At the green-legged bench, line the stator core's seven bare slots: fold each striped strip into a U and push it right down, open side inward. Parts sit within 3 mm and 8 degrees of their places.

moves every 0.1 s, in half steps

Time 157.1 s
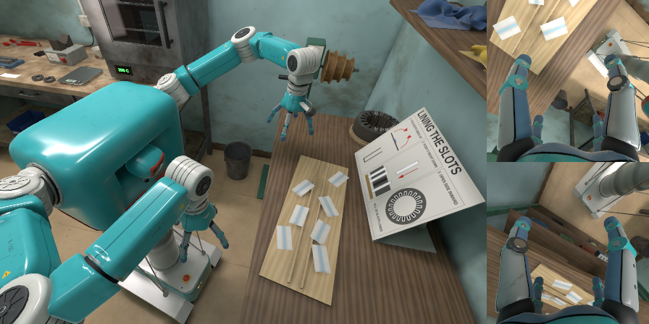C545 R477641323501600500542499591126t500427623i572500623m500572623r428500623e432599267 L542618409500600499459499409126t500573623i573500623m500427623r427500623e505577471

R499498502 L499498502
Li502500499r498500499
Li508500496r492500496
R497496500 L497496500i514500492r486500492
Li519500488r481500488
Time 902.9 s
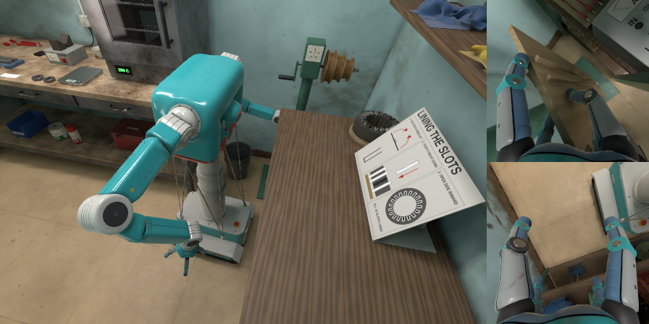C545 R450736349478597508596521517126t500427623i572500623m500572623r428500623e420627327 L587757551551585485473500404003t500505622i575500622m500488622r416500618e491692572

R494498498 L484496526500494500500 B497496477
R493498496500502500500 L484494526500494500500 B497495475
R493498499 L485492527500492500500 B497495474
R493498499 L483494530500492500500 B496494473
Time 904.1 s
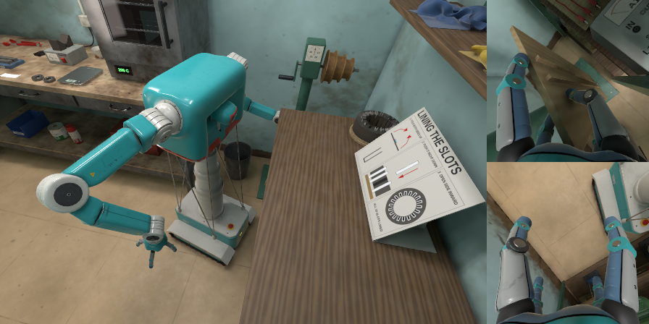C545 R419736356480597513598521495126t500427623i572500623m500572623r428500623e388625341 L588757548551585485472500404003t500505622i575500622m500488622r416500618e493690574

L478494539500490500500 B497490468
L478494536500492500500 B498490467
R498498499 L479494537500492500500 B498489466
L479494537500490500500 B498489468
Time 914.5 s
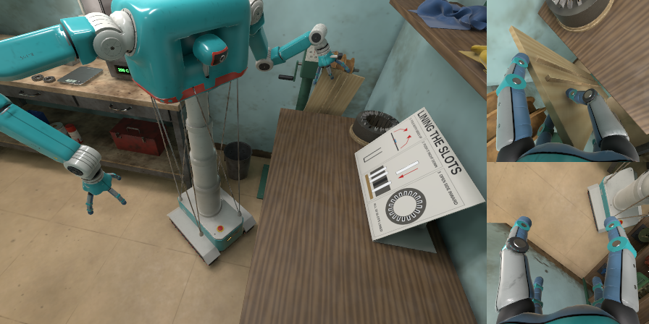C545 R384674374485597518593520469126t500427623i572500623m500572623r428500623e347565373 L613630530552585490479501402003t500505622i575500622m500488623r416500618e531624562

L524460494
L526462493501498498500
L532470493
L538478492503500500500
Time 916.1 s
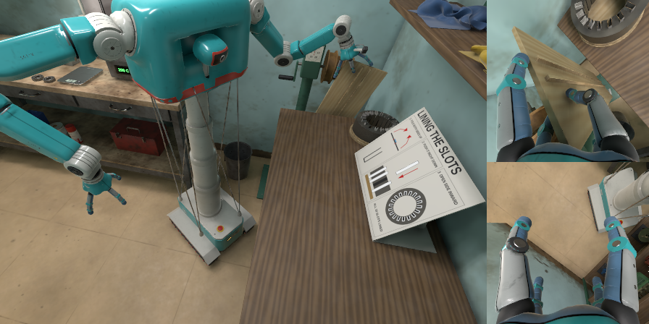C545 R384674374485597518593520469126t500427623i572500623m500572623r428500623e347566373 L634620527552585495481507402003t500505622i575500622m500488623r416500618e553615555

hold
Le498494512
Le501476537
Le501456561
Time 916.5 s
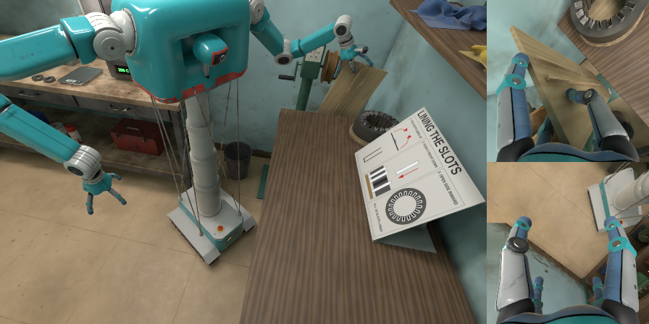C545 R384674374485597518593521469126t500427623i572500623m500572623r428500623e347566373 L635620527552585496481507402003t500505622i575500622m500488623r416500618e553613559

L496494502e503442568
Le505420582
L495494503e507418570
L496496502e506424555
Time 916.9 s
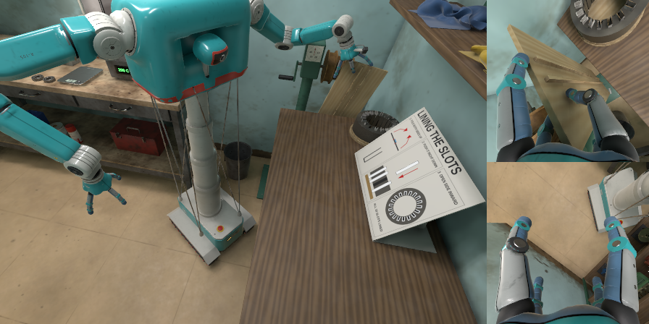C545 R384674374485597518593521469126t500427623i572500623m500572623r428500623e347566373 L635620527552585496481507402003t500505622i575500622m500488623r416500618e554599572

Le509418546
L497494500e509412539
L496494502e510410532
Le512406523
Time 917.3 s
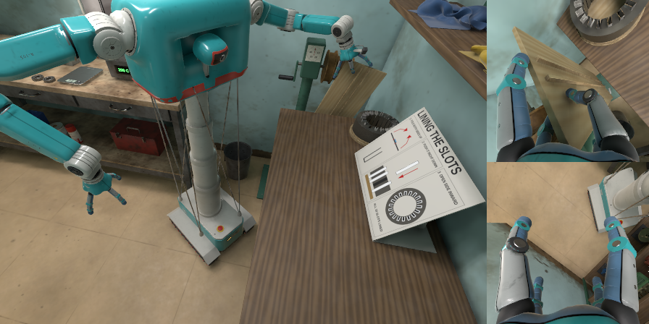C545 R384674374485597518593521469126t500427623i572500623m500572623r428500623e347566373 L634620527552585496481507402003t500505622i575500622m500488623r416500618e556581581

L497494503e511408515
Le512408505
Re499502502 Le514404496
L496492502e513402487
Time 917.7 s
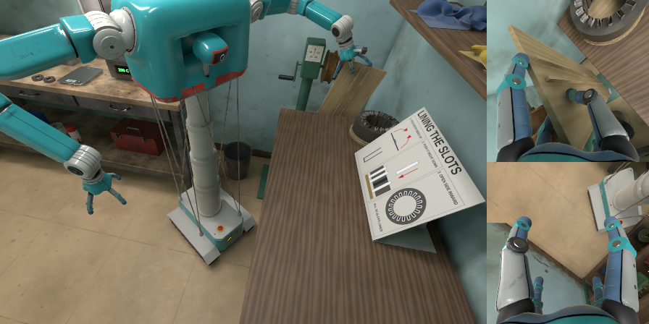C545 R384673374485597518593520469126t500427623i572500623m500572623r428500623e346566373 L635620527552585496481507402003t500505622i575500622m500488623r416500618e559561582

Le514408477
L499492502502500501500e514414470
Le512424466
L499494502e509446471
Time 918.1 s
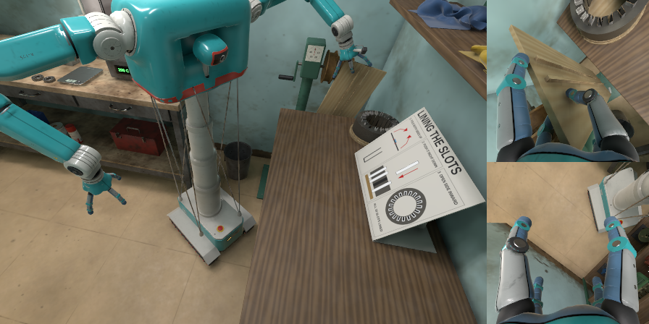C545 R384673374485597518593521469126t500427623i572500623m500572623r428500623e346566373 L635620527552585496481507402003t500505622i575500622m500488623r416500618e561542576

L496496499500500500500e506474484
Le501494496
L499492502
hold
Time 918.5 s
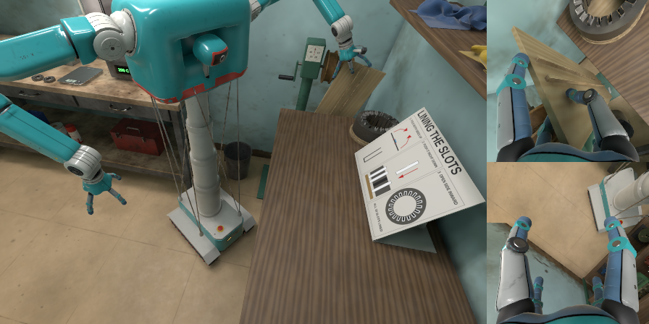C545 R384674374485597518593521469126t500427623i572500623m500572623r428500623e346566373 L634620527552585496480507402003t500505622i575500622m500488623r416500618e562539574

hold
hold
L498494499
hold
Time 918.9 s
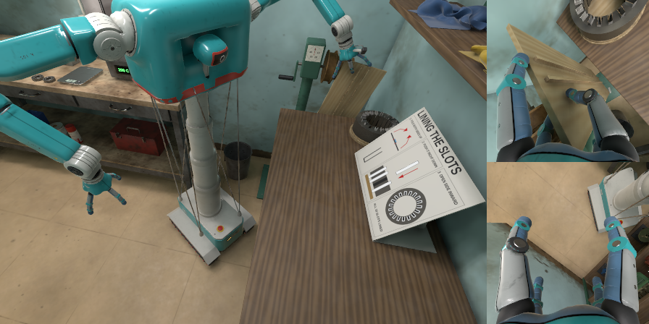C545 R384674374485597518593521469126t500427623i572500623m500572623r428500623e346566373 L634620527552585496481507402003t500505622i575500622m500488623r416500618e562539574

hold
L498496499e503498497
L497496497e503498497
L498496496e504502498
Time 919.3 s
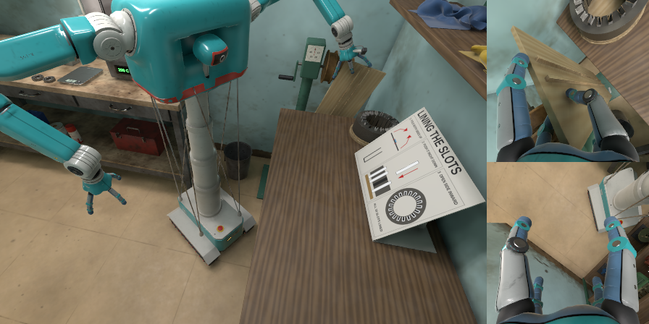C545 R384673374485597518593520469126t500427623i572500623m500572623r428500623e346566373 L635621527552585496480507402003t500505622i575500622m500488623r416500618e562539573

L498498496500502500500e503506500
Le503502497
L498498499e504502495
L501494496503502500500e507502495
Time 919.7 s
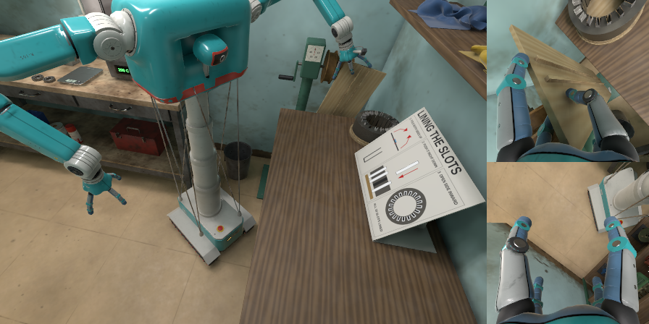C545 R384674374485597518593521469126t500427623i572500623m500572623r428500623e346566373 L635621526552585495480507402003t500505622i575500622m500488623r416500618e563539573

L501494496e505498494
L501494496e505496494
Le505498494
L500492497e502492494
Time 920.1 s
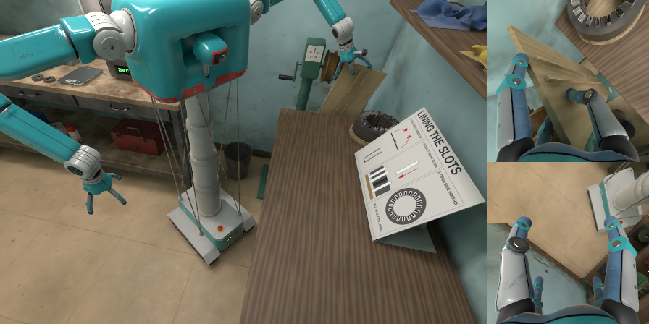C545 R384673374485597518593520469126t500427623i572500623m500572623r428500623e346566373 L635621525552585496479508403003t500505622i575500622m500488623r416500618e564539573

L498496499501500498500e504494493
L501490498e502494494
Le501492496
hold
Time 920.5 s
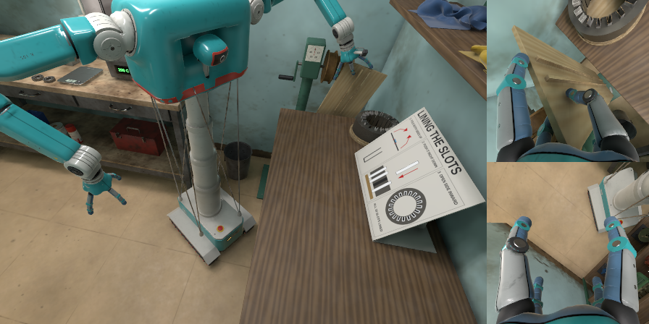C545 R384674374485597518593521469126t500427623i572500623m500572623r428500623e346566373 L635622525552585496479509403003t500505622i575500622m500488623r416500618e564538572

L500490500
L499492502
L499490502
hold
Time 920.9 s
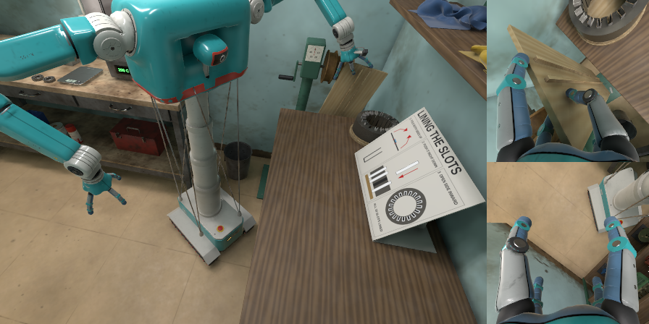C545 R384674374485597518593521469126t500427623i572500623m500572623r428500623e346566373 L636621526552585496479509403003t500505622i575500622m500488623r416500618e564538572

L496492502
L496492502500498500500t500477482m500535470
L496492502
L496492502
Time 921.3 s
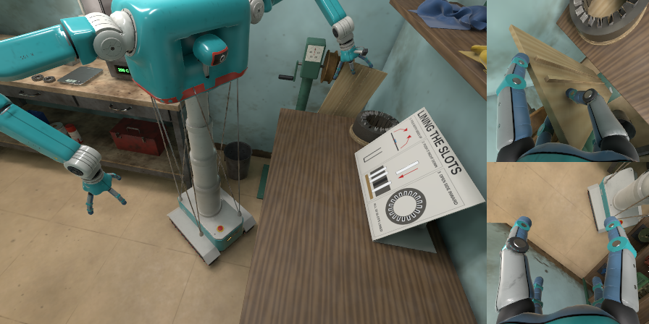C545 R384674374485597518593521469126t500427623i572500623m500572623r428500623e346566373 L636621526552585496480508402003t500505622i575500622m500488623r416500618e564537571

L496492502499500502500
L496494502
L496494502
L494494501
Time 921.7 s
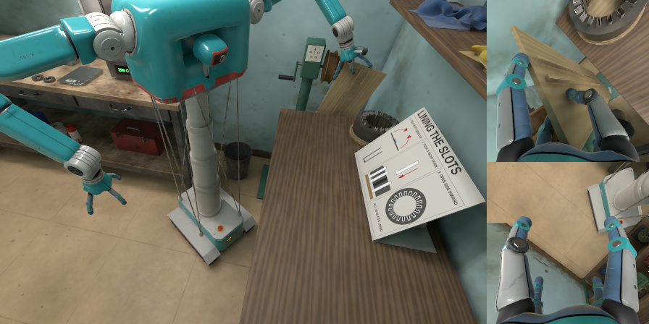C545 R384674374485597518593520469126t500427623i572500623m500572623r428500623e346566373 L635621526551586496480508402003t500505622i575500622m500488623r416500618e564536571

L494492501
L496492502500498500500
hold
hold
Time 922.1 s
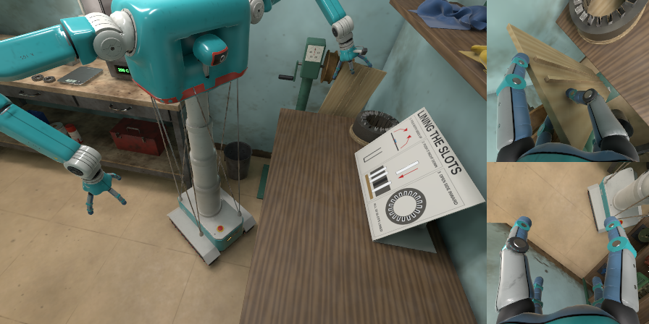C545 R384674374485597518593520469126t500427623i572500623m500572623r428500623e346566373 L635621526551586496481507402003t500505622i575500622m500488623r416500618e563536571

hold
hold
L497492497
L497488497500502500500
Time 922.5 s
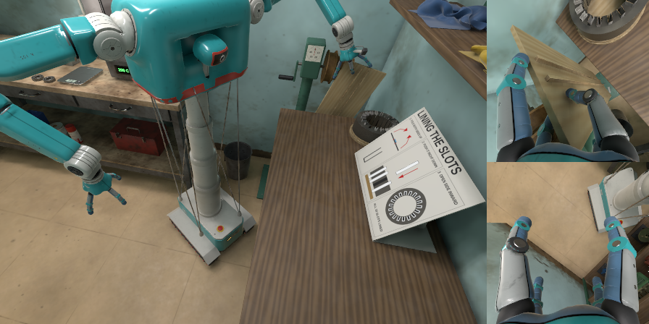C545 R384674374485597518593520469126t500427623i572500623m500572623r428500623e346566373 L635621526551586496481507402003t500505622i575500622m500488623r416500618e563536571

L495484496501502498500
L494480498
L494478498501502498500
L494474498501502498500e493492505
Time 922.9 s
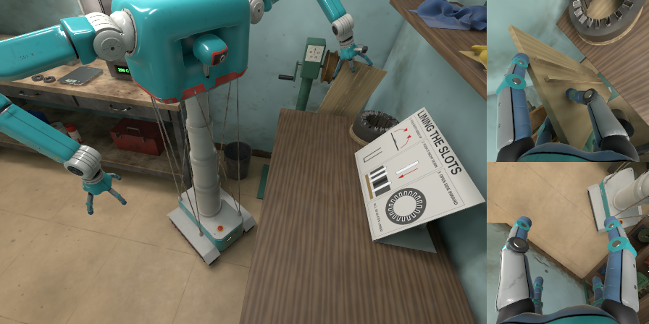C545 R384674374485597518593521469126t500427623i572500623m500572623r428500623e346566373 L634618526552585496479508403003t500505622i575500622m500488623r416500618e563533571

L493474499504502498500e493492505
L490470500e491490505
L489470504e488488505
L487472503e486488507
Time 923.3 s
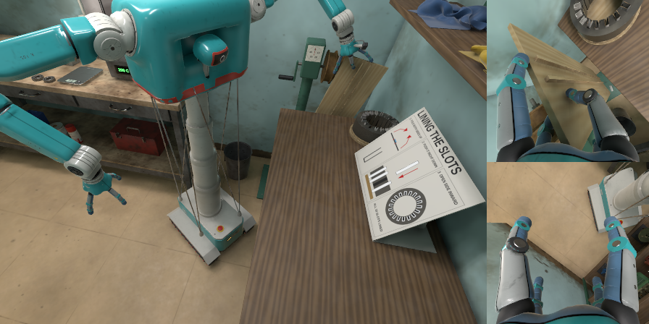C545 R384674374485597518593521469126t500427623i572500623m500572623r428500623e346566373 L633614526552585497479510403003t500505622i575500622m500488623r416500618e561531572

L486474504e488490508
L485476506500498500500e487492510
L485478506e487494510
L486482504e487498510
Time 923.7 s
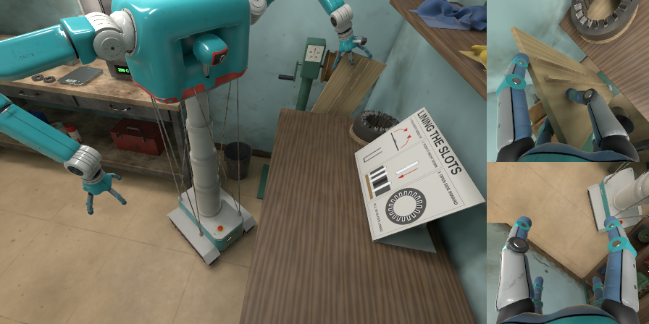C545 R384674374485597518593521469126t500427623i572500623m500572623r428500623e346566373 L630610527552585497480510403003t500505622i575500622m500488623r416500618e558530574

L485484503497500500500e487498510
L486488504e490502509
L487488503499498502500
L490490500499498502500
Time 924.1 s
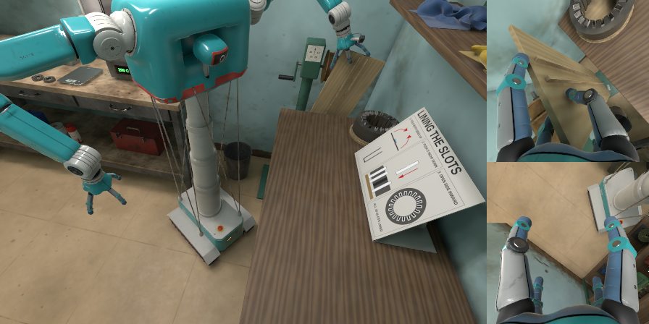C545 R384673374485597518593520469126t500427623i572500623m500572623r428500623e346566373 L628609528552585496480508402003t500505622i575500622m500488623r416500618e556530576

L493492499
hold
hold
L493486502
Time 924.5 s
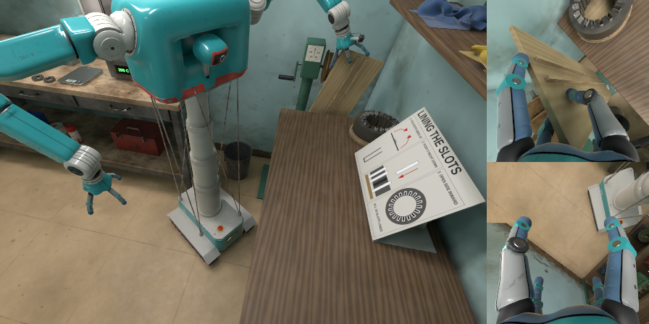C545 R384674374485597518593521469126t500427623i572500623m500572623r428500623e346566373 L627609528551586496480507402003t500505622i575500622m500488623r416500618e555529576

L487478503
L483470504
L481466505
L476458506500500500500e470492517
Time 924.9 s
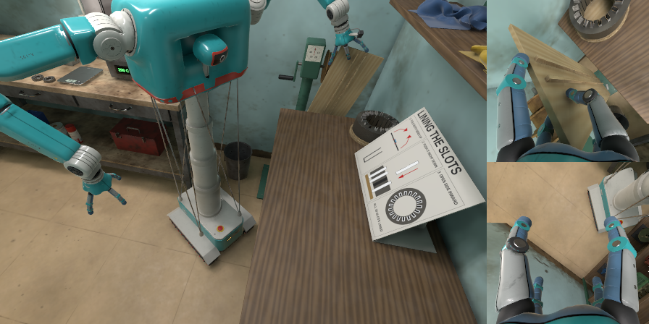C545 R384674374485597518593521469126t500427623i572500623m500572623r428500623e346566373 L624604529552586496480507402003t500505622i575500622m500488623r416500618e552527578

L471452507
L470448508
L470446508
L471446507
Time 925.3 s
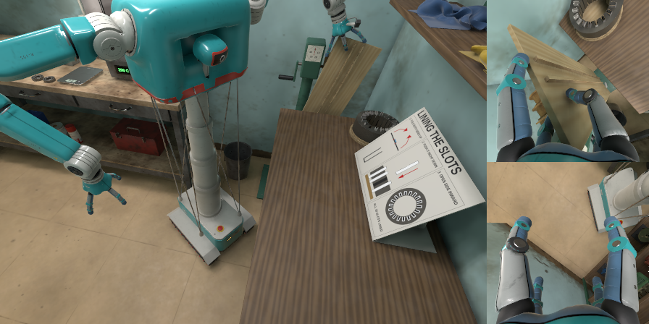C545 R384674374485597518593520469126t500427623i572500623m500572623r428500623e346566373 L618594530552586496480507402003t500505622i575500622m500488623r416500618e544524582

L472448505
L473448504
L475446505
L476444504
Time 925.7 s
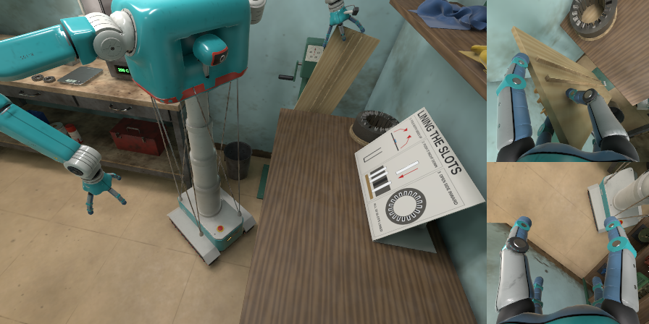C545 R384674374485597518593521469126t500427623i572500623m500572623r428500623e346566373 L613584531551586496480507402003t500505622i575500622m500488623r416500618e536522584

L476444504
L476446504
L478446505500498500500
L479444503
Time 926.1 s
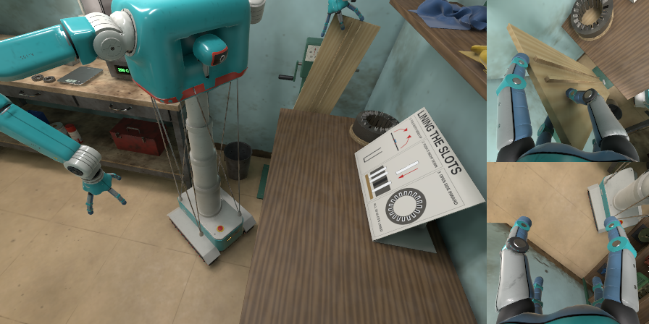C545 R384674374485597518593521469126t500427623i572500623m500572623r428500623e346566373 L608574532552586496481507402003t500505622i575500622m500488623r416500618e530521586

L479444503503498500500
L479444503e488504505
L480444502e488506508
L480442502e495512509
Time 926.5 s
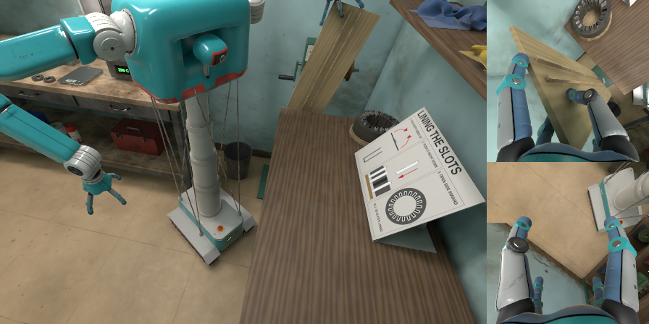C545 R384674374485597518593520469126t500427623i572500623m500572623r428500623e346566373 L604563533552586497481508402003t500505622i575500622m500488623r416500618e527521587

L482442503501498498500e504516508
L482444503e506514505
L485444503e510514503
L486442501e517514501
